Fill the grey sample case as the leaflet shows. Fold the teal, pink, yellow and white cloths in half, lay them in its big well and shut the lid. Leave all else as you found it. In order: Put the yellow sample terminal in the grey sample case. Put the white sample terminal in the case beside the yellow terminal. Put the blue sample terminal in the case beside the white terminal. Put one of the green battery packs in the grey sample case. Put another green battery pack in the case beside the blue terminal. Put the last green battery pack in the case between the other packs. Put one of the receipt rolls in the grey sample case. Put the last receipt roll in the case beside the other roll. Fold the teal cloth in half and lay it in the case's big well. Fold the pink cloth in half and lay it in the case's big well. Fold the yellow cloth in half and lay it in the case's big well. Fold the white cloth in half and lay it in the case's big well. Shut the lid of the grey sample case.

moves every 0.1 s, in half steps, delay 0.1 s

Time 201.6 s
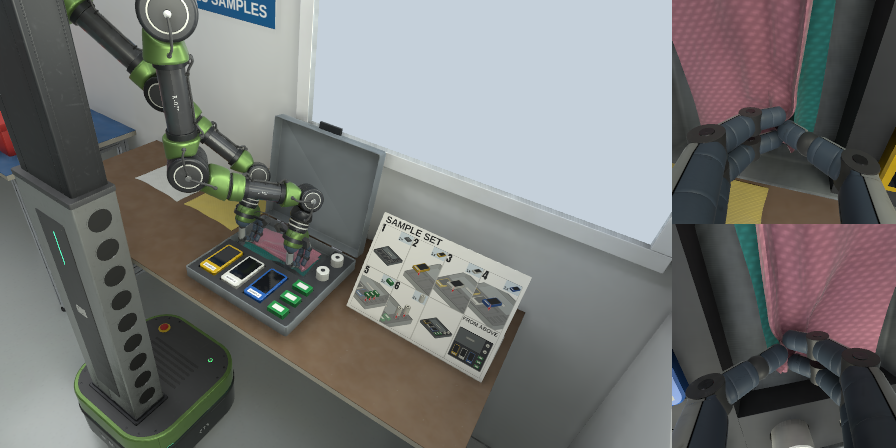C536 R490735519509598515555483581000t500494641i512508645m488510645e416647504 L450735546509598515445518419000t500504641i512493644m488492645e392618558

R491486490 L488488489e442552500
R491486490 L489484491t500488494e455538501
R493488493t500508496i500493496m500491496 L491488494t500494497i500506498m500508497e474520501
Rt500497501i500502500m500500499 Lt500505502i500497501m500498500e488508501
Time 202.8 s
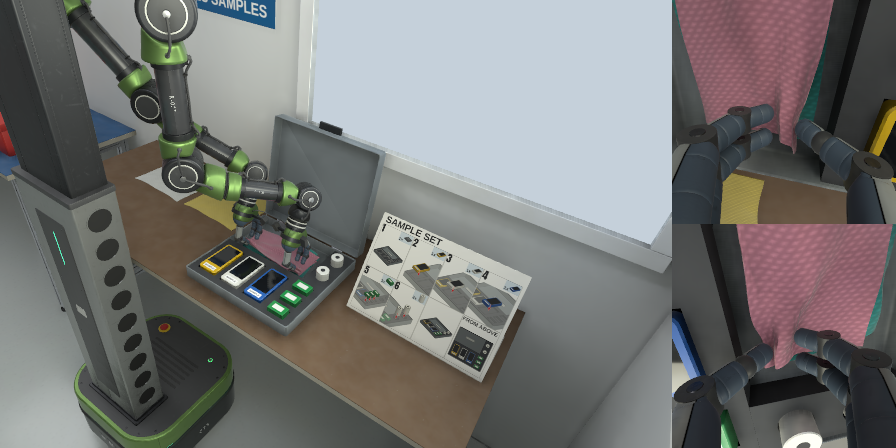C536 R489733517509598515555483582019t500482645i512517647m488517647e414647503 L449733545509598515445517419019t500518646i512483647m488483647e381627559

R493476493502500499500 L492476491501500497500
R492472491503500498500t500496500i500504500m500504500 L489472491502500496500t500503500i500497500m500496500
R488466493507500496500t500497500 L485468496507500496500t500503500i500497500
R483462500508500494500t500497500i500504500m500504500 L483464500508500494500t500503500i500497500m500497500
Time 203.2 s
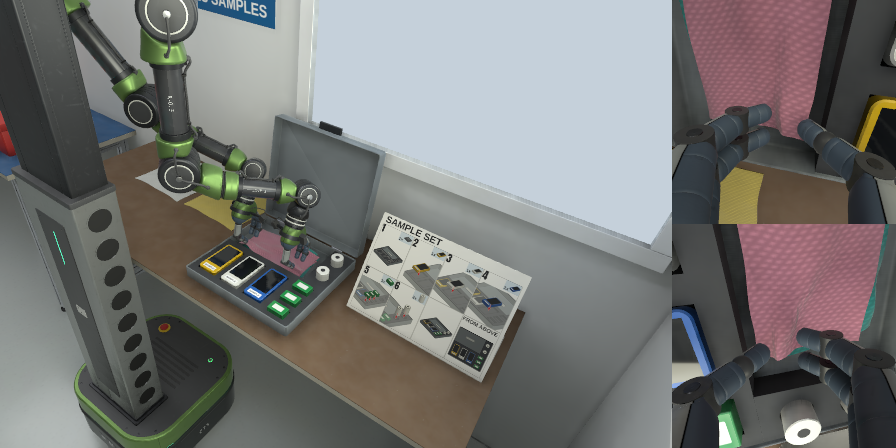C536 R488729516510598516555481581024t500479646i512520647m488520647e412647502 L448729543511598515445519419024t500521646i512481647m488480647e376631559

R473460511508500494500t500497500i500504500m500504500 L473460513508500494500t500504500i500496500m500496500
R465460526507500493500t500497500i500504500m500504500 L463460527508500494500
R448464547507500493500t500496500i500504500m500504500 L448462547508500494500t500504500i500495500m500495500
R434468564507500496500t500496500i500503500m500503500 L434468564507500496500i500497500m500497500
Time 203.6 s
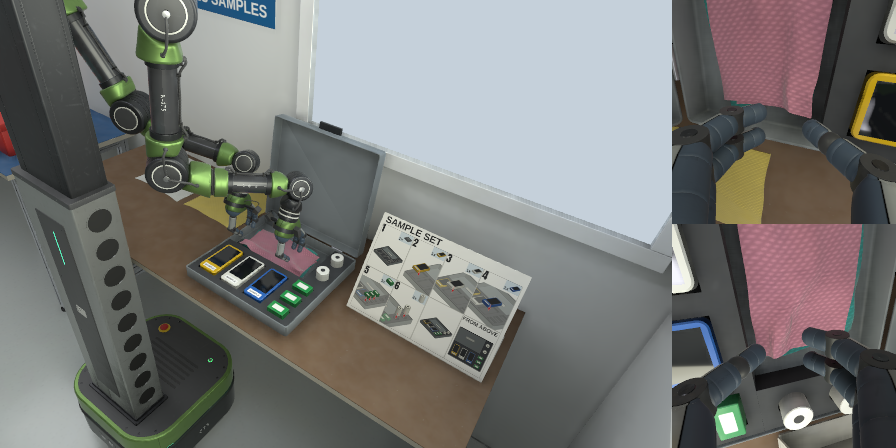C536 R484722519514597521554475580032t500475646i512524647m488524647e405646501 L444722546514597520446524420032t500525646i512477647m488476647e365637559

R422474577507500496500t500495500i500504500m500504500 L420474578507500496500t500505500i500495500m500495500
R413480585 L411482586t500503500i500497500m500497500
R407486591506500498500t500496500i500504500m500504500 L407488594504500499500t500504500i500495500m500496500
R405492595m500503500 L406494597m500497500
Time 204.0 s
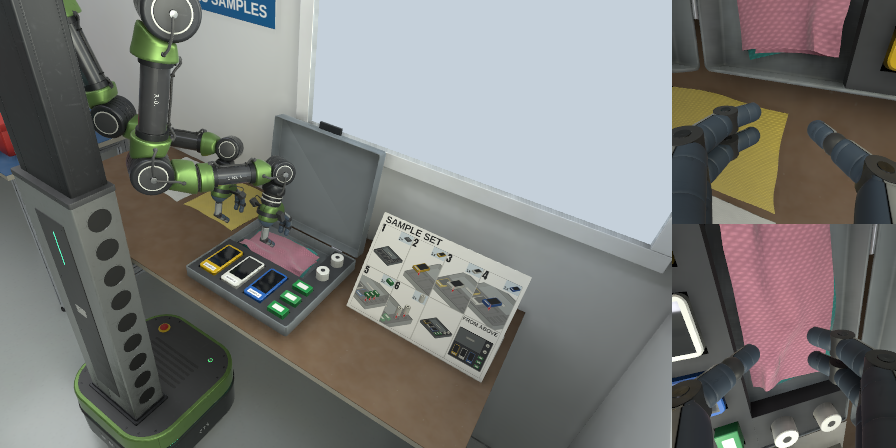C536 R470718532516596523554472580042t500470646i512528647m488528647e397644494 L430718559516596523446528421041t500529646i512472647m488472647e348644564

R406498597501500502500 L406498597
R407500599498500504500 L409502598499500503500
R410504599 L412504598498500504500
R415506599496500505500 L415506599495500503500
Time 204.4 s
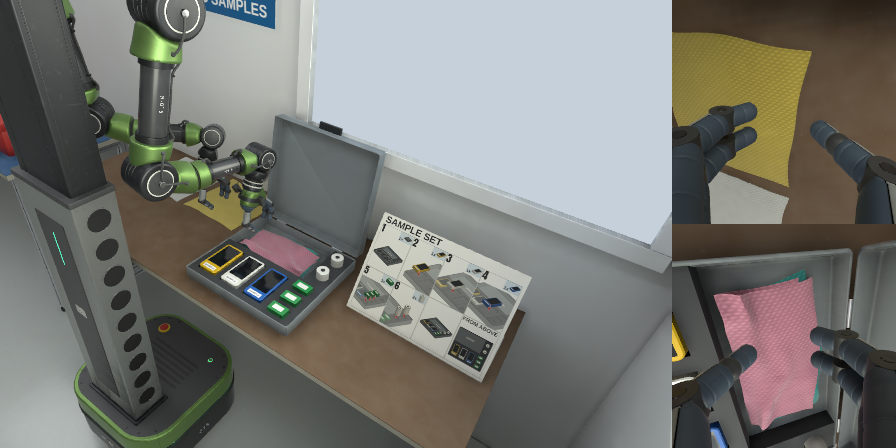C536 R455718549516596523554472579046t500468646i512530647m488530647e400643486 L415718577516596523446528421045t500531646i512469647m488469647e332646566

R421510597 L419508595
R428510594496500505500 L426510591498500504500
R437512586496500505500 L439512585498500504500
R452512576497500507500 L453514573496500505500
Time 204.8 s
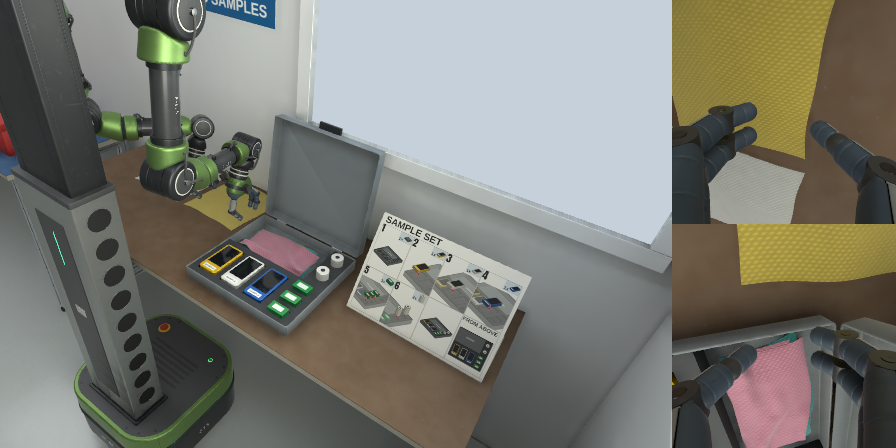C536 R441719565515597520555475580046t500468646i512530647m488531647e409645489 L401719593514597520445524420046t500531646i512469647m488469647e324647565

R470508552 L470510549
hold
R494500506
hold
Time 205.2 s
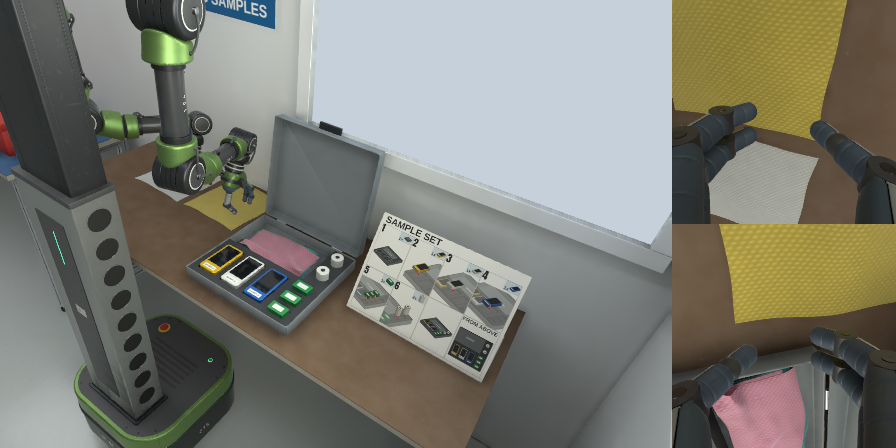C536 R436721574512597519555477580046t500468646i512530647m488531647e414646496 L396721601513598518445522420046t500531646i512469647m488469647e324647565

R499500498500498500500
R499500498
hold
hold
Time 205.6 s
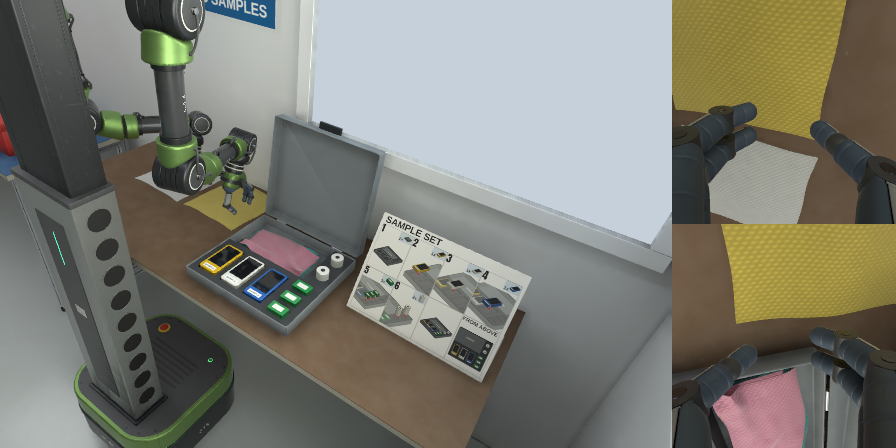C536 R436721574512597519555478581046t500468646i512530647m488531647e414646497 L396721601513597518445522420046t500531646i512469647m488469647e324647565

hold
R499498498
L497500499
hold
hold
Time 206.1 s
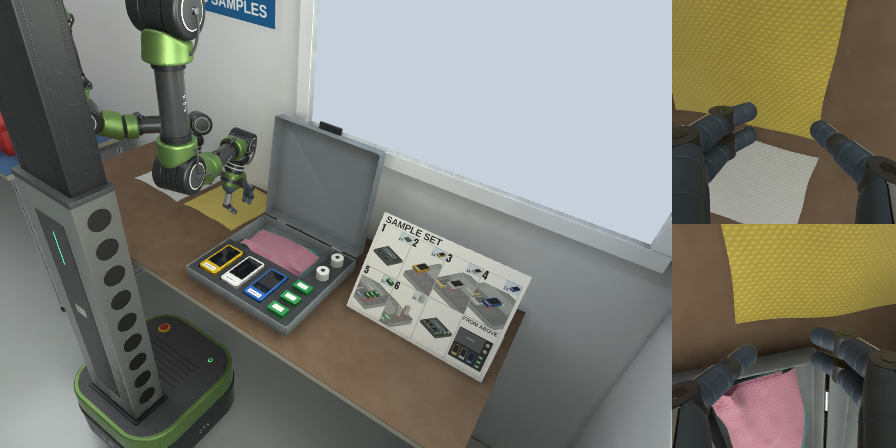C536 R436721574512597519554478581046t500468646i512530647m488531647e414646497 L396721601513597518445522420046t500531646i512469647m488469647e324647565

hold
R496504508 L495502511
R492508520498502501500 L492508520498500501500i500501500
R487516535497502502500 L489516537497500502500
R489522544495502503500t500501500 L490522546495502503500m500501500
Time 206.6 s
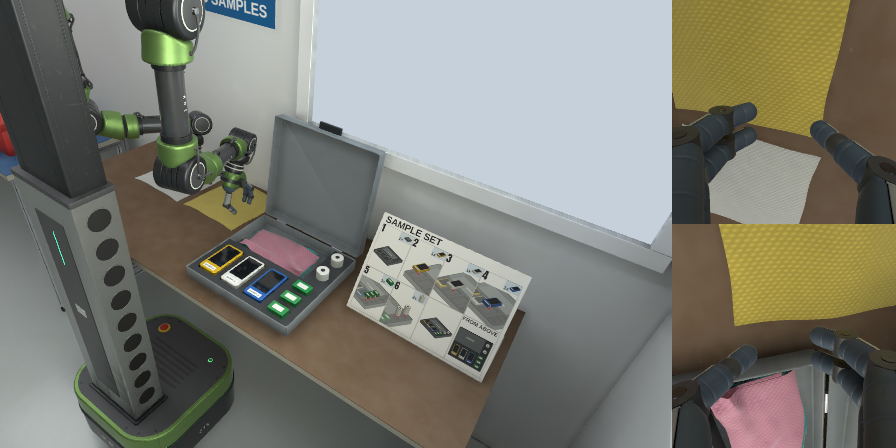C536 R436721575512597519555478581046t500468646i512530647m488531647e414646498 L396721603512598518445522420046t500531646i512469647m488469647e325647565

R495526547493502504500 L497526550493502504500
R504528545492502506500 L506528549492502506500
R512530543490502507500 L513532544491502508500
R517532539490502509500 L519532543490502509500
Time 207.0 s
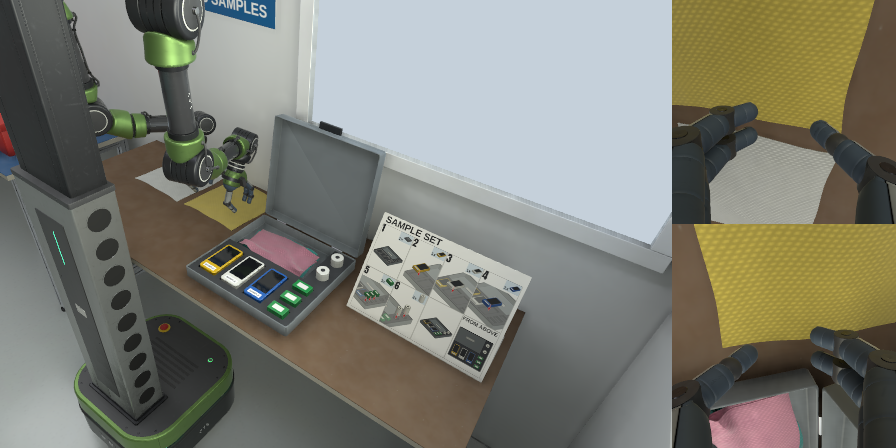C536 R435726583510598515556482581045t500469646i512530647m488531647e417647508 L395726611510598514443517419045t500531646i512470647m488470647e331646570

R521532539490502509500 L522532540490502509500
R523532538490502509500 L525530541488502508500
R525532536488502508500 L526532538488502508500
R522532533488502508500 L525532536490500507500
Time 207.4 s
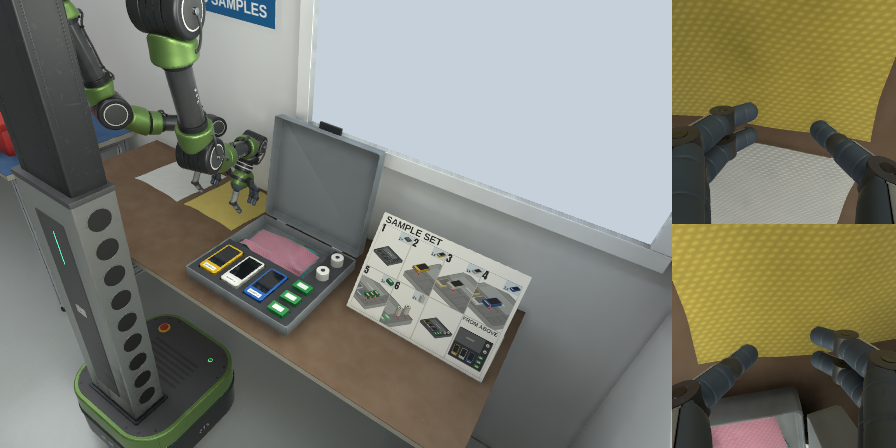C536 R438732590505600508558491581045t500469646i512530647m488531647e422645522 L399732618505600507442509419045t500531646i512470647m488470647e342644579

R519530528490500507500 L522530529492500506500
R512524518493500504500 L513524520493500504500
R508518509 L507518510
R503514501 L501514502
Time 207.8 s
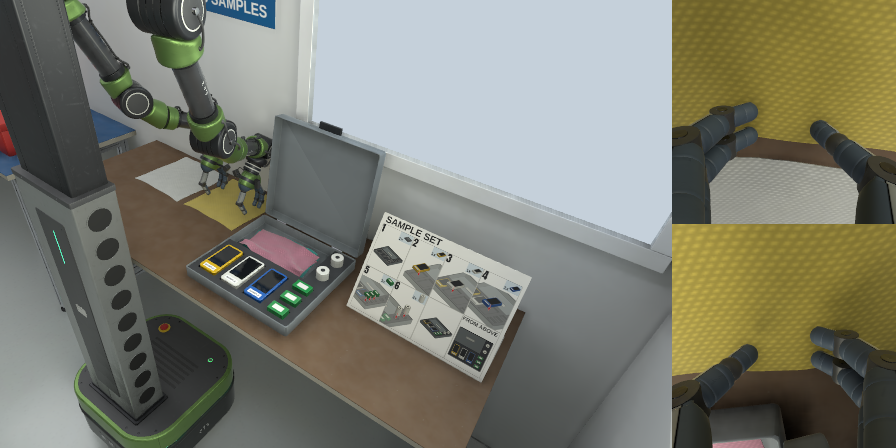C536 R442738595501600502559498581045t500469646i512530647m488531647e427640536 L403738624501600501441502419045t500531646i512470647m488470647e354638589

R499510498 L499510498
R499508498 L498508497
hold
L499506498
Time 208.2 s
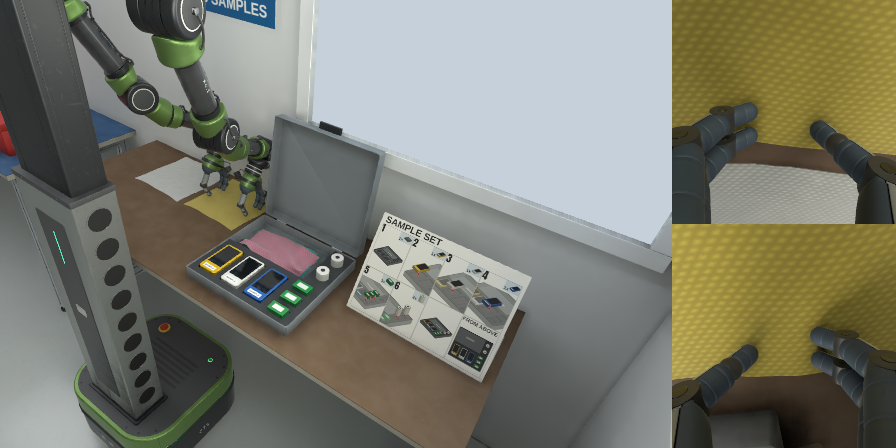C536 R442739596500600501559499581045t500469645i512531647m488531647e428639539 L403739624501600501441501419044t500531646i512470647m488470647e357637592

Rm500499500 Lt500501500
Rt500502500i500498500m500498500 Lt500497499i500503499m500502499
R499506498t500507499i500494499m500495499 Lt500494499i500505499m500505499
Rt500511497i500491498m500492498 Lt500490498i500508498m500507499
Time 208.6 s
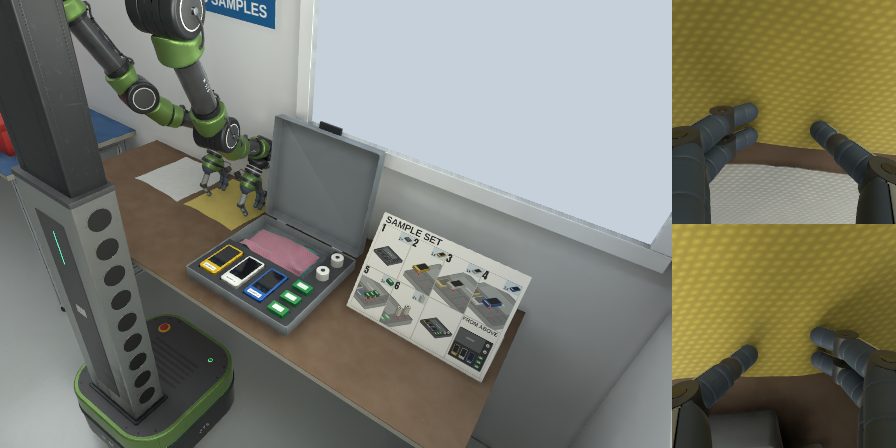C536 R442739596500600501559499581045t500469645i512530647m488530647e428638540 L403740624501600501441501419044t500531645i512470647m488470647e357636592

Rt500512497i500491498m500491498 Lt500490498i500509499m500508499
hold
Rt500504500 Lt500498500i500504500
Rt500492503i500503502m500505502 Lm500505500
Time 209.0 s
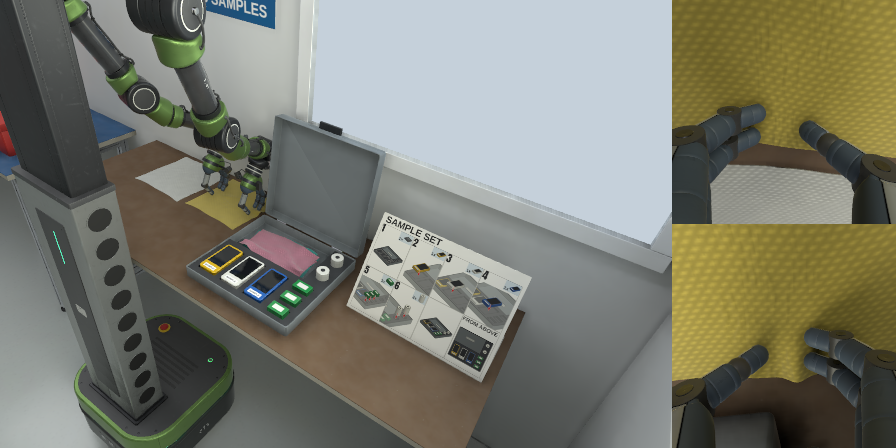C536 R443740596501600502559498581028t500479643i512525645m488524645e428639540 L403740625501600501441502419029t500521643i512477645m488473646e357637592

Ri500505502m500506502 Lt500502501i500500501
Ri500503501m500504502 Lt500502501m500504500
Rt500493502i500502501m500503502 Lt500503501i500498500m500503500
Rt500499501i500499500m500500501 Lt500503501i500498500
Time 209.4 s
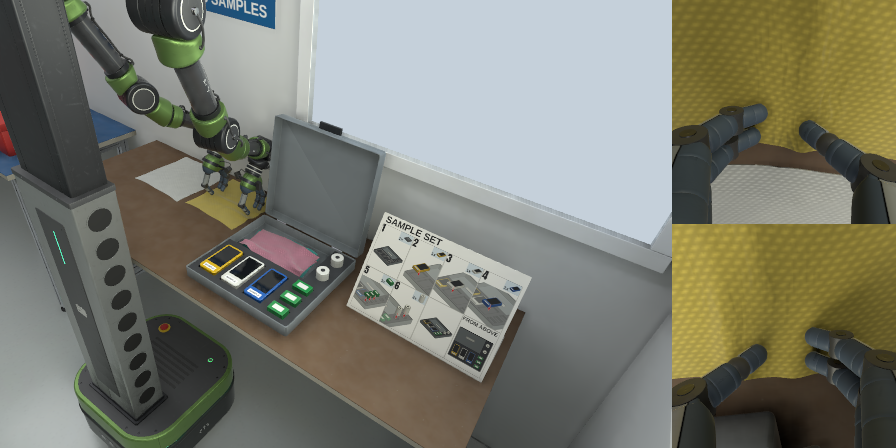C536 R442740596501600502559498581032t500477644i512526646m488525646e428639539 L403740625501600502441502419030t500522644i512478646m488473646e357637592

Rt500503500i500496500m500497500 Lm500504500
Rt500507499i500493499m500494499 Lt500499500i500501500m500502500
Lt500496499i500504499m500504499
Rt500510497i500492498m500491498 Lt500492498i500507499m500508499
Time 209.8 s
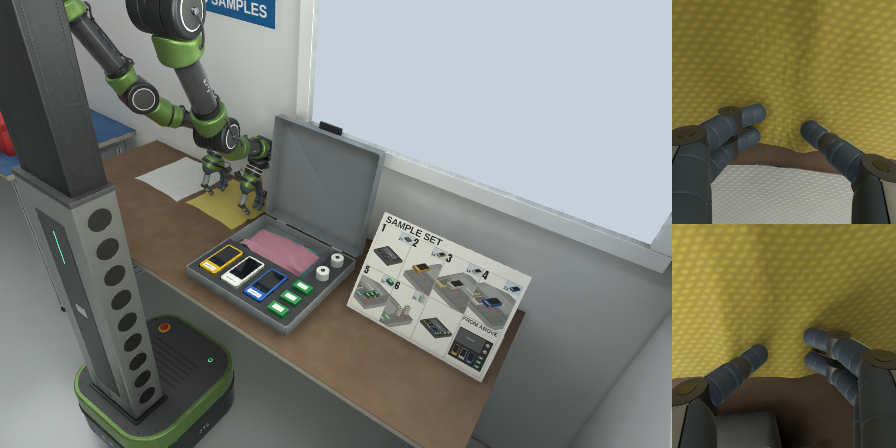C536 R442740596501600502559498581028t500479644i512523646m488525646e428639539 L403740625501600501441502419031t500523644i512477646m488472646e357637592

Ri500494498m500491498 L497504495t500487495i500511497m500512497
Rt500507498i500494499m500489498 Lt500484494i500514496m500517496
R496504493t500503499m500491498 Lm500516496
Rt500501500i500498500m500492499 Lt500495499i500506499m500511498
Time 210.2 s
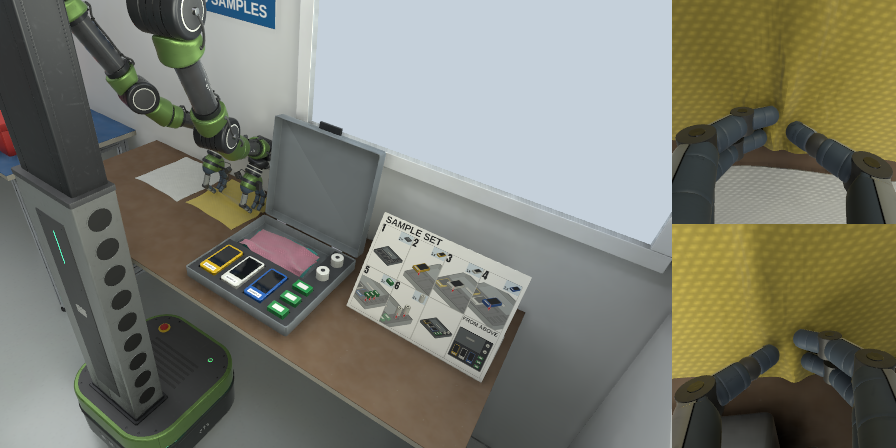C536 R443740596501600502559498581013t500488642i512516644m488521645e428639539 L403740625501600501441502419006t500508640i512489643m488481644e357637592

Rt500499502m500495500 Lt500500502i500502501m500504501
Rt500497502i500502501m500496500 Lt500504503i500500501m500498502
Rt500496502m500497500 Lt500504503i500499502m500497502
Ri500502501m500497500 Lt500514505i500489503m500492503
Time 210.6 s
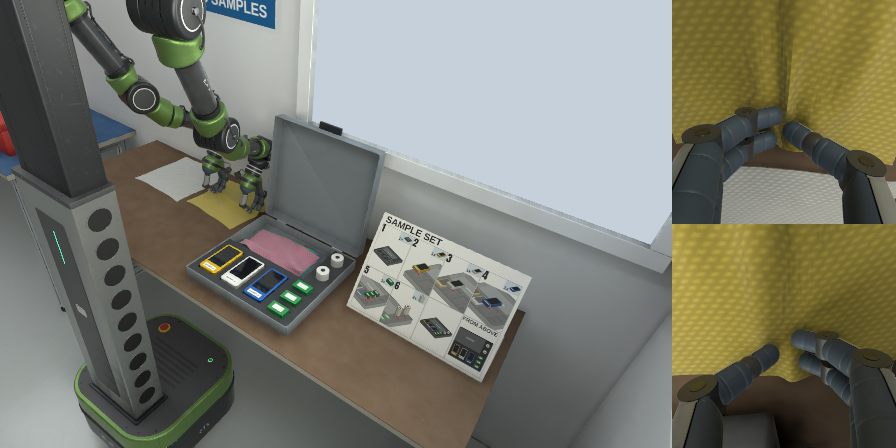C536 R443740596501600502559498581014t500487643i512515645m488520646e428639540 L403740624501600501441501419003t500508641i512490644m488487644e357636592

Rt500497501i500502501m500498500 Li500487504m500491504
Lt500511503i500486503m500490503
Ri500502501 Lt500510503i500488503m500491503
Rt500497502m500498501 Lt500510502m500491502
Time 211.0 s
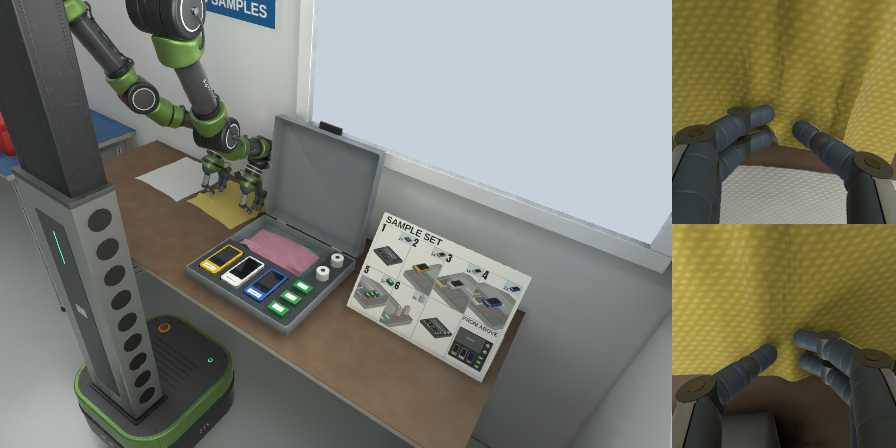C536 R443740596501600502559498581016t500485644i512516646m488520646e428639540 L403740624501600501441501419016t500516644i512483646m488483646e357636592

R496500493 L497500499t500510502i500490502m500491502
R496494493m500498500 L497494499t500510502i500490502m500492502
R497486492t500497501i500502500m500499500 L497486499t500509502m500493502
R497478495t500496500i500502500 L499478498t500503501i500497501m500497501
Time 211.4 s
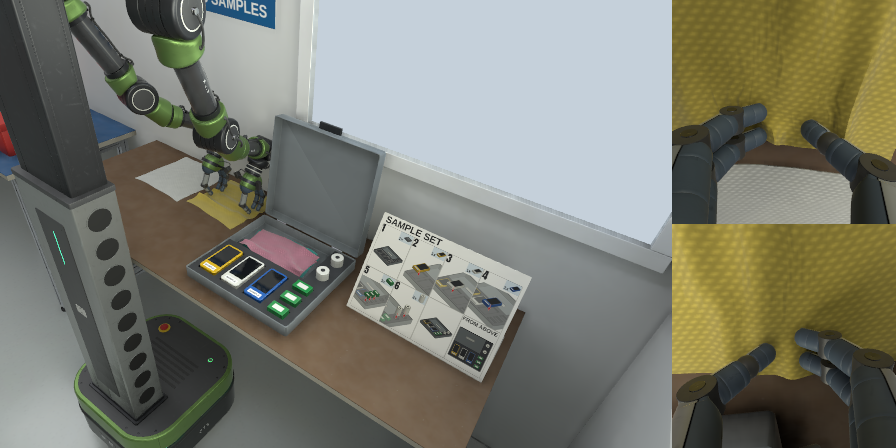C536 R442739596501600502559498581018t500484645i512518646m488520647e428639539 L403739624501600501441501419032t500525646i512476647m488477647e357637592

R499474498t500493500i500505500m500503500 L499476498t500501500i500499500m500498500
R499480498t500493500i500505500m500504500 L498480497t500499499i500502499m500501499
R499486498t500492500i500507500m500507500 L499486498t500501499i500500499m500499499
R499492498 L499490498
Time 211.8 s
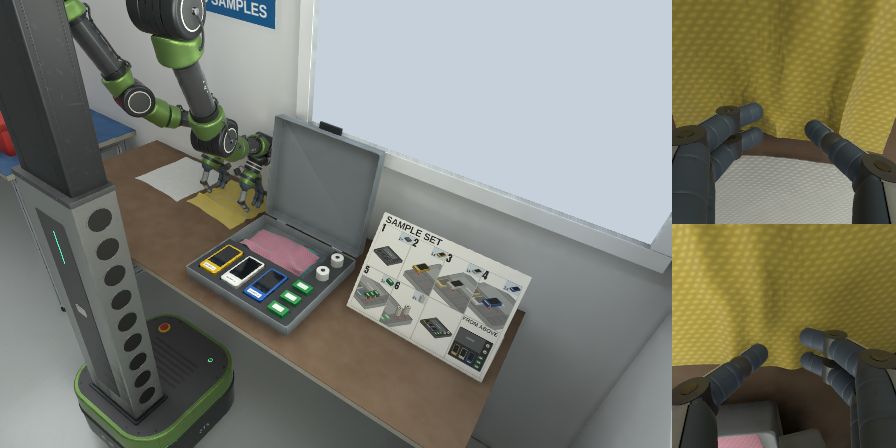C536 R442736596500600501559499581029t500476645i512522646m488522646e427640536 L403736624501600501441501419035t500527646i512474647m488475647e354638590

Rt500494500i500506500m500506500 Lt500503500i500497500m500496500
L499498498t500503500i500497500
R499500498t500498500
Ri500501500
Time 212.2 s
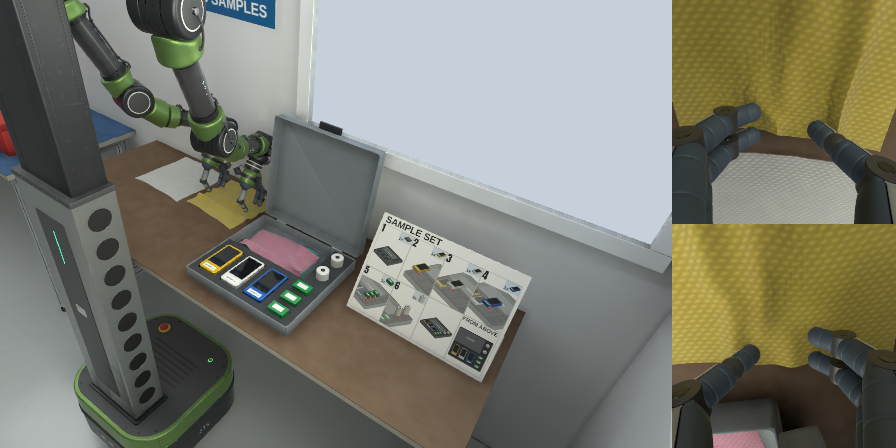C536 R442735596500600501559499581042t500470645i512529646m488529647e427640536 L403735624501600501441501419041t500530646i512472647m488472647e354639589

L499500498
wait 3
R499502498t500497500i500502500m500503500 L498504497t500502500i500497500m500497500
R496506498500502500500t500495500i500504500m500504500 L498508497500502500500t500504500i500496500m500496500
R495512496i500505500m500505500 L497512495t500505500i500495500m500495500
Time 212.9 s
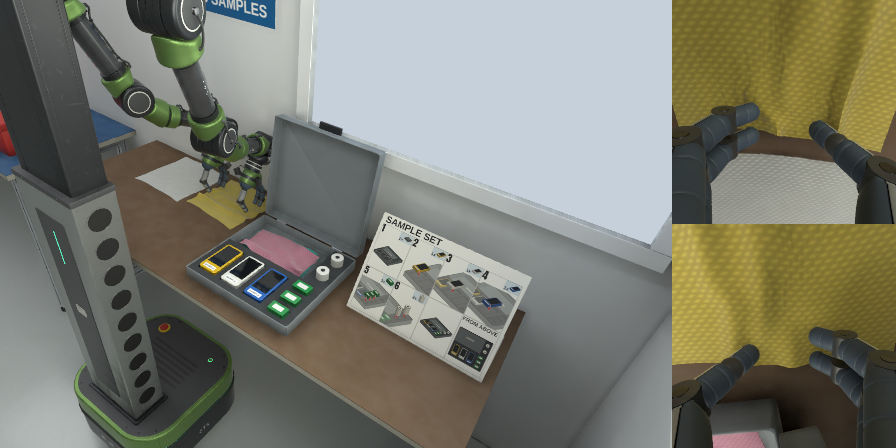C536 R442735596500600501559499581043t500470645i512529646m488529647e427640536 L403735624501600501441501419043t500531646i512471647m488471647e354638590

R494514494m500503500 L498512497t500503500
R495516496i500502500 L498514497
R496514498 L499512498
R499512498 L499510498
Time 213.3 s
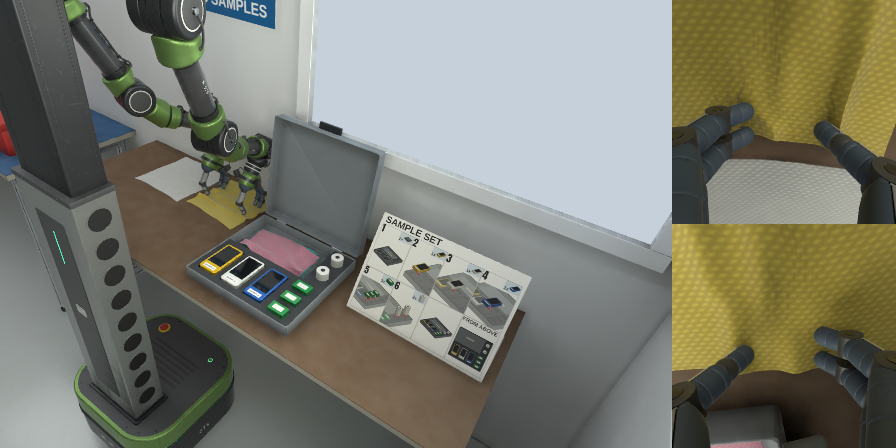C536 R442738595500600501559499580051t500465645i512534646m488533647e427640537 L403738624501600501441501420051t500535646i512466647m488466647e355638590

R499508498 L499508498
hold
L499502498
hold
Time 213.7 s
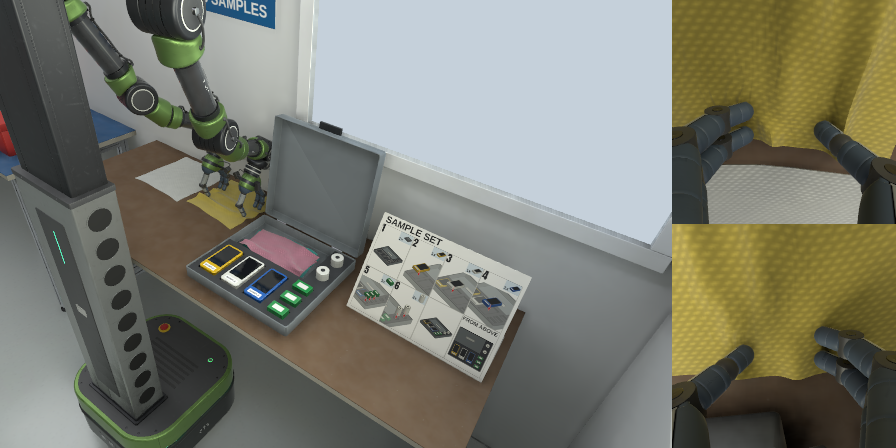C536 R441740595500600501559499580052t500465645i512534646m488533646e428639538 L403739624501600501441501420052t500535645i512466647m488466647e356637591

hold
Lt500499500i500501500m500501500
Rt500504500i500497500m500497500 Lt500496499i500504499m500503499
Rt500507499i500494499m500494499 Lt500493499i500506499m500506499
Rt500509498i500493499m500493499 Lt500493499
Rm500493499
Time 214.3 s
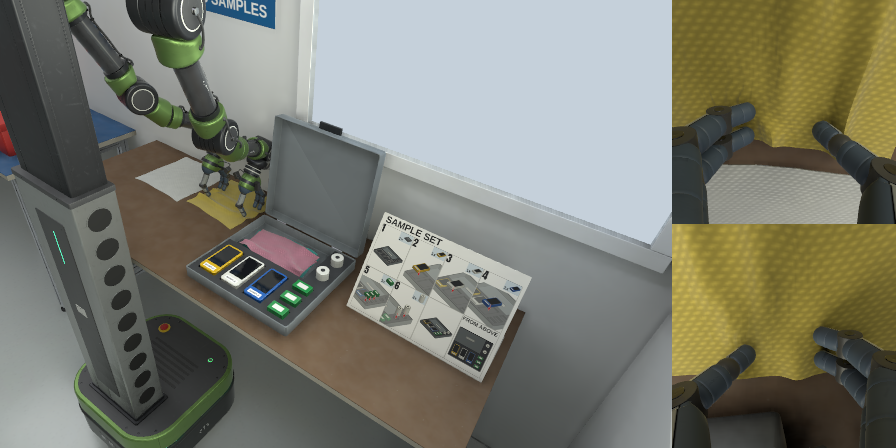C536 R441740595501600501559499580047t500468645i512532646m488533646e428639538 L403740624501600501441501420047t500532645i512469646m488467646e357637591

Rt500504500i500496500 Lt500497500i500503500m500506500
Rm500497500 Lm500505500
Rt500500501i500499501 Li500502500m500505500
Rt500499501i500501501m500500501 Li500502500
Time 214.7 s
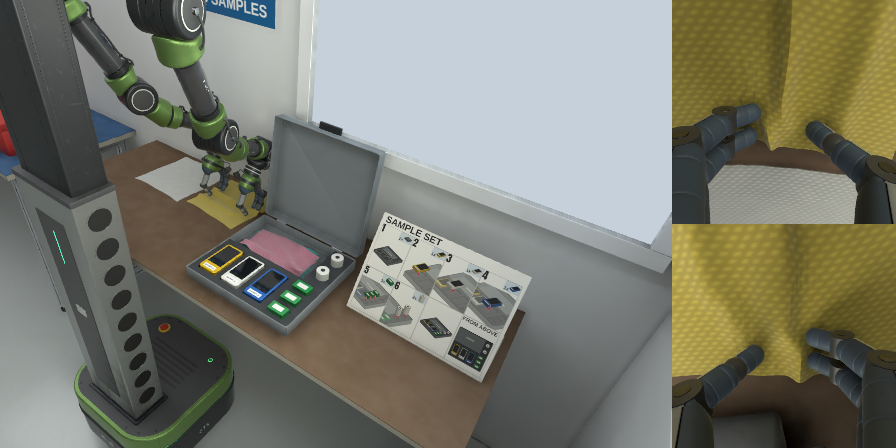C536 R441740595500600501559499580035t500475644i512526646m488526646e428639538 L403740624501600501441501420038t500527645i512473646m488470646e356637591

R499500498t500498501 Lt500498500i500502500m500505500
Rt500498501 Lt500497499i500503499m500506499
Rt500499500 Lt500495499i500504499m500508499
Rt500503500i500498500m500498500 Lt500492498i500507499m500510498
Rt500506498i500495499m500496499
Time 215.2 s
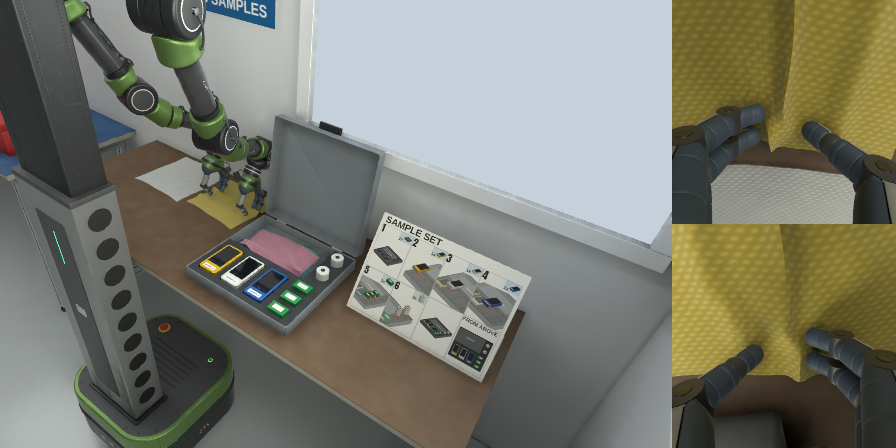C536 R441740595500600501559499580036t500474645i512526646m488526646e428639538 L403740624501600501441501420031t500523644i512477645m488474646e356637591

Rt500507498m500495499 Lt500505502i500497501m500500501
Rt500505499 Lm500496502
Rt500503500i500497500 Lt500505502i500497501m500496502
Rt500502500i500497500m500496500 Li500499501
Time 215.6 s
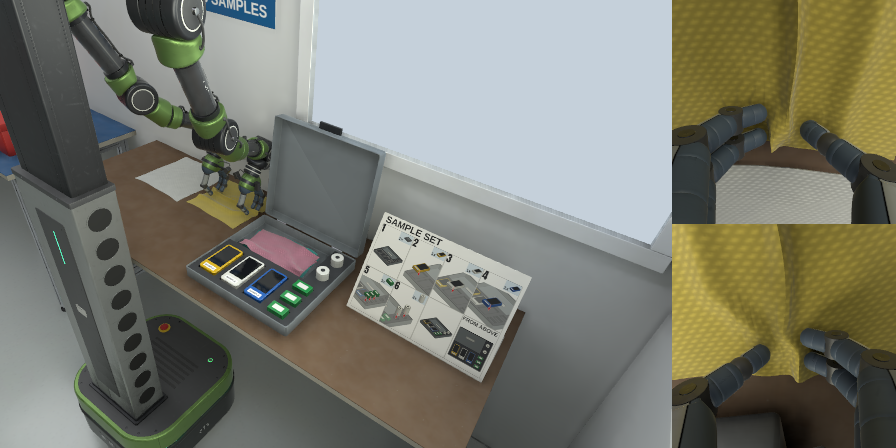C536 R441740595501600501559499580026t500480644i512522645m488524646e428639538 L403740624501600501441501420029t500523645i512476646m488478646e356637591

Rt500503500i500497500m500495500 Lt500500501i500502501m500500501
Rt500505499i500495499m500493499 Lt500497500i500502500m500502500
Rt500504499 Lt500492498i500506498m500506498
Rt500502500i500498500m500495500 Lt500490497i500508498m500508498
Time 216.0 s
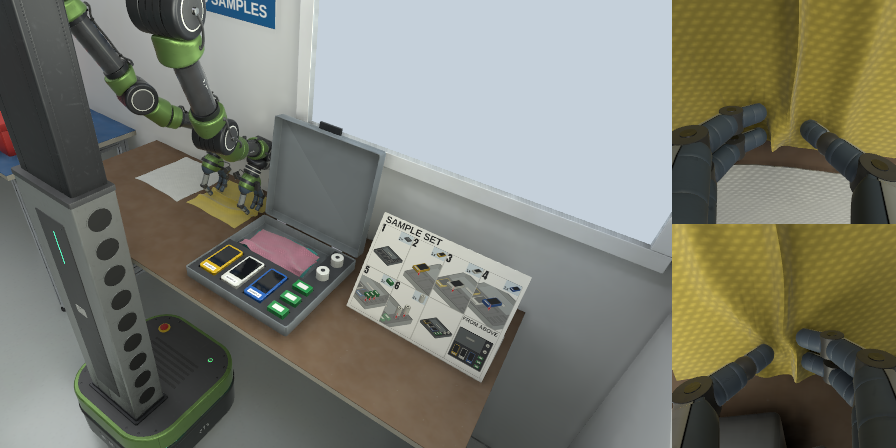C536 R441740595501600501559499580019t500484643i512518645m488520645e428639538 L403740624501600501441501420027t500522645i512477647m488478646e356637591

Rt500499501i500500501m500498501 Lt500503501i500500501m500500501
Ri500501501m500500501 Li500497501m500496502
Li500496501m500494502
Rt500499501 L499500498i500496501
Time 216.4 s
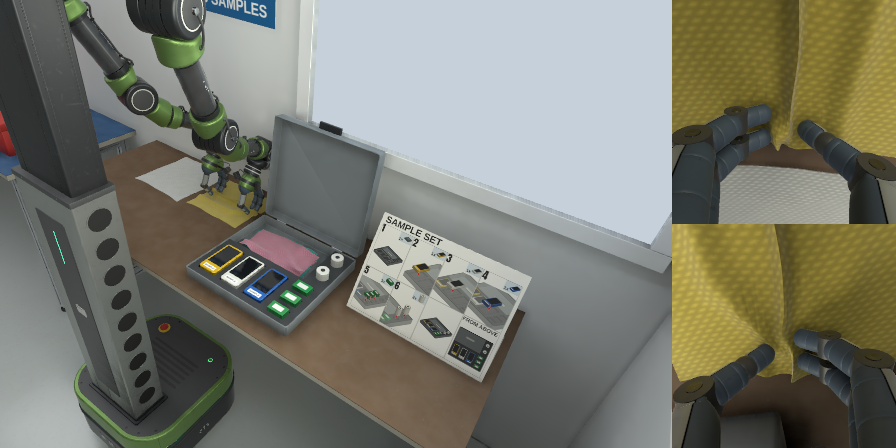C536 R441740595501600501559499580017t500483644i512517646m488518646e428639538 L403740624501600501441501420023t500521645i512480646m488482646e356637591

Ri500501501 Lm500494501
Rt500499501 Li500499500
R499498498 L499498498m500494501
Lt500502501m500494502
hold
R499500498 Lt500501500
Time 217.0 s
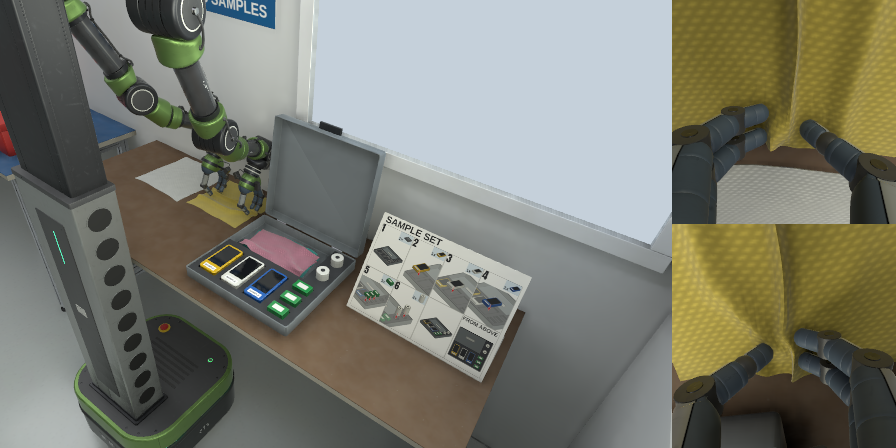C536 R441740595500600501559499580019t500482645i512517646m488519646e428639538 L403740624501600501441501420027t500523646i512479646m488478646e356637591

Lm500496501
Lt500498500m500498501
R500500500t500503499i500499500m500497500 L500502500t500497499i500501500m500502500
R500502500 Lt500493498i500504499m500505499
R500502500t500506498i500496499m500494499 L499504498t500489496i500508498m500509497
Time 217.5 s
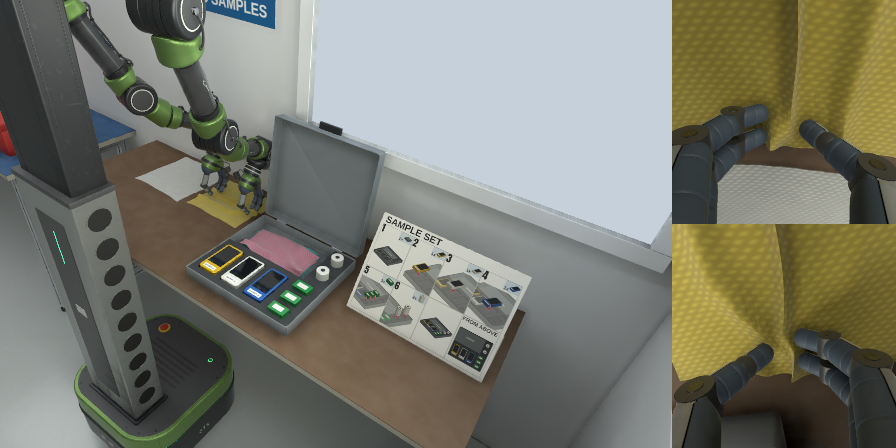C536 R441740595500600501559499580018t500483645i512517646m488518646e428639538 L403740624501600501441501420026t500521645i512479646m488479647e356637591

R500502500t500508497i500494498m500493498 Lt500485495i500511497m500512496
R500502500 Lt500489496
Rt500504499 Lt500495499m500507499
Rt500500501i500499500m500498500 Lt500500501i500503500m500502500
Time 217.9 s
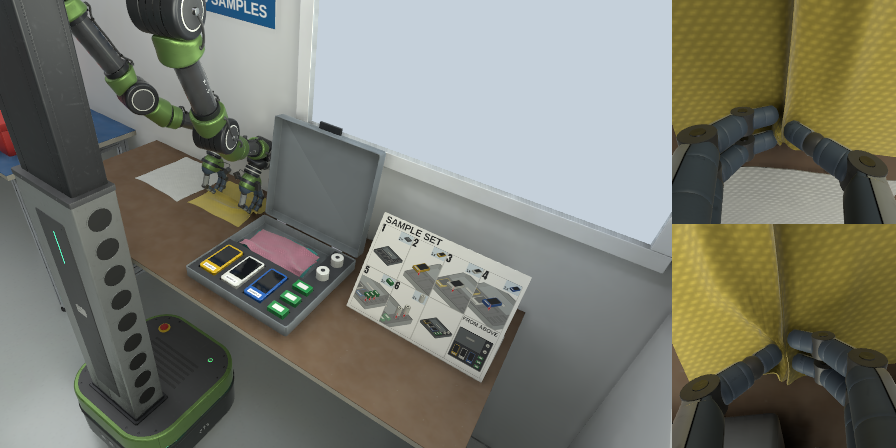C536 R442740596500600501559499580005t500490642i512511644m488513645e428639539 L403740624501600501441501420003t500508641i512487644m488488644e357637591

Rt500498502i500501501m500500501 Lt500502502i500501501m500500501
Rt500500501i500500501m500499501 Lt500502502
Rm500498500 L496500498t500502501i500500501m500499501
R499502498t500504498i500497499m500496499 Lt500498500i500502500m500502500
L496502498
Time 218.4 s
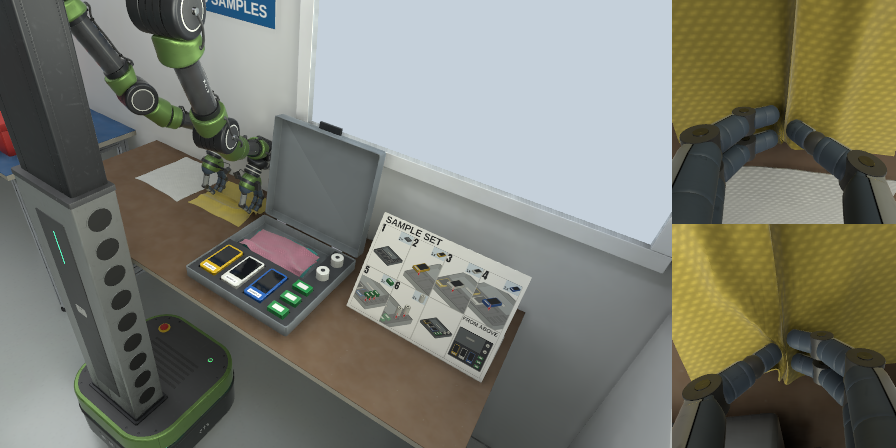C536 R442740596500600501559499580005t500490644i512511645m488512645e428639539 L403740624501600501441501420006t500511643i512487645m488488645e356637591

Rt500503499i500498500m500497500 Lt500498500
R499502498t500501500 Lm500501500
Rt500503499i500498500m500496500 L495502496t500498500i500503500m500502500
Rt500510496i500494497m500492497 Lt500494497i500506498m500506498
Rt500511495i500493497m500491497 L495504496t500492497i500508498m500507498
